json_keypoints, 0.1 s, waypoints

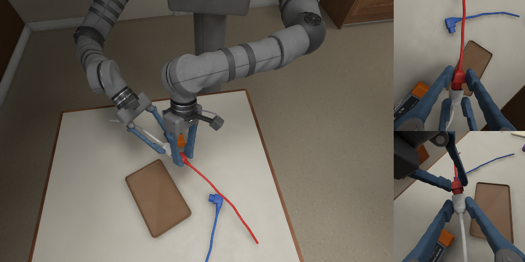R 656 -41 161, 38 66 -64, 87 -50 0, 26. L 686 20 161, 36 -1 -93, 82 -47 32, 27. Camera 952 126 763, -51 -12 -85, -17 98 -3
{"right": {"points": [609.8, -120.9, 238.2, 635.8, -30.0, 160.7, 675.5, -52.9, 160.8]}, "left": {"points": [642.6, 21.0, 273.0, 705.3, 9.0, 168.7, 666.7, 31.3, 153.6]}}

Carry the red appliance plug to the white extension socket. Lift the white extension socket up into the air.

{"right": {"points": [609.1, -120.5, 238.3, 645.8, -35.9, 160.8, 664.0, -46.4, 160.9]}, "left": {"points": [634.1, 4.5, 273.3, 701.2, -10.2, 170.5, 652.6, 17.9, 151.8]}}
